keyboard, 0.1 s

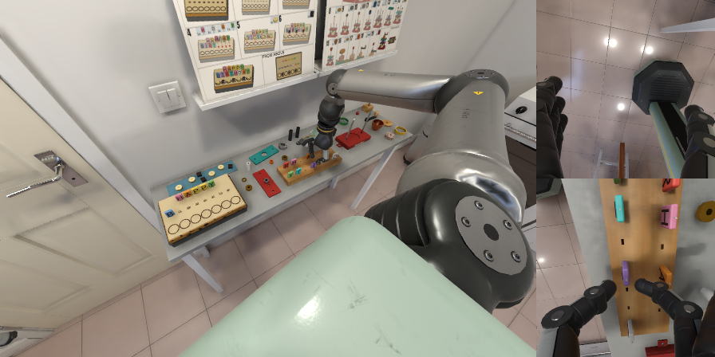R 196 571 577, -2 100 4, -47 -5 88, 19, tips 0 -19 145, 23 101 131, 0 18 147, -23 102 129. L -481 399 -47, 0 100 0, 80 0 61, 126, tips 0 76 145, 23 -74 147, 0 -74 147, -23 -74 147. Base. Head -37 51. Camera 660, 0 77 63, 100 0 0

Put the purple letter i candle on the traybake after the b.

R> x1
